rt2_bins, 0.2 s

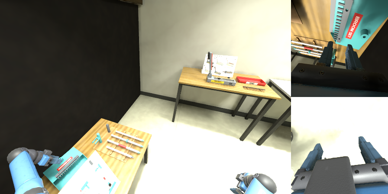R 393 -569 126, 30 -7 -95, 62 -74 25, 94. L 504 594 185, 34 -31 -89, 47 87 -12, 34. Base. Head 0 34. Camera 117 1 966, 83 0 -56, 0 -100 0

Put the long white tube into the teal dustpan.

0 128 128 128 128 128 128 0 128 128 128 128 128 128 164 135 123 138 128 128
